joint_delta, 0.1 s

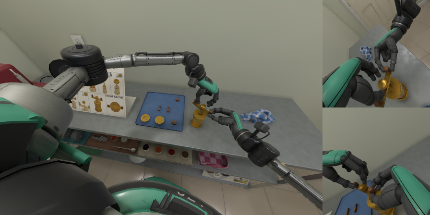R joints 21 55 -50 116 -15 -14 144, 476 -58 148, 24 92 -30, 97 -25 1, 11, tips 15 33 124, 24 58 125, 6 59 126, -10 43 55, -22 42 51. L joints 89 32 -93 88 102 -51 -27, 504 -10 180, 1 0 -100, -21 98 0, 30, tips 15 -24 125, 24 -69 126, 6 -69 125, -10 -40 62, -21 -39 56. Torso joints 307. Base. Head 23 46. Camera 101 32 559, 59 27 -76, 39 -92 -2

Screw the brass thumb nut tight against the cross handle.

R499499501500499500500489t500516495i498494498m500493497r500500500l500500500 L547525436595309568870499t500500500i500501500m500500500r500500502l500499501 B500500500
